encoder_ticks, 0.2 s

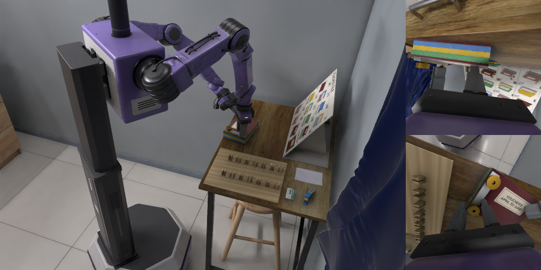R joints 114 -3 13 91 -20 -29 63, 492 -149 67, 0 0 -100, 38 92 0, 36. L joints 83 0 23 54 79 -49 -128, 579 -41 56, 17 -86 -49, 98 18 1, 0. Torso joints 812. Base. Camera -339 -1093 992, 44 66 -61, 84 -54 1
3341,2018,2199,3089,1821,1715,2762,36,2992,2051,2310,2662,2945,1494,592,0,812,0,0,2048

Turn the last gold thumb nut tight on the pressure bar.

3316,2098,2265,3081,1657,1661,2435,36,2985,2045,2304,2652,2940,1496,601,0,812,0,0,2048
